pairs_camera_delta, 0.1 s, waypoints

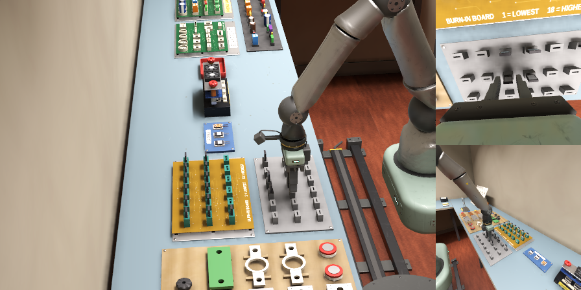R 200 102 1953, 4 85 53, -4 -53 85, 34. Base. Camera 1984, -4 -85 -53

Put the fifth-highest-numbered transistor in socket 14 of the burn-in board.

position x=+0 y=-2 z=-1 rotation rx=+0.0 ry=-0.2 rz=+0.1 grip=-34 | base forward=+0 left=+0 turn_left=+0.0
